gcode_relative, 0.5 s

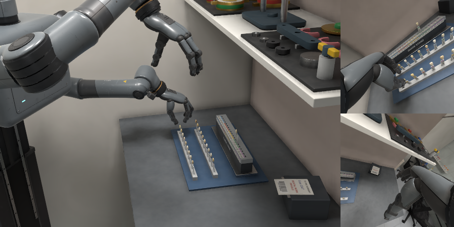R 497 95 469, 0 0 -100, 100 0 0, 96, tips 17 -13 122, 29 106 123, 6 107 125, -18 107 121. L 332 481 99, 9 5 -99, -81 -58 -10, 24, tips 23 -30 124, 25 -65 124, 6 -76 125, -15 -76 121. Base. Camera 890 -783 804, -38 81 -44, 91 41 -4

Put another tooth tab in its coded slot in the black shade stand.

T1 G91 G1 X-0.1 Y1.0 Z-0.1
T2 G91 G1 X-0.2 Y0.7 Z-39.1 A0.0 B0.0 C0.0 S23.8
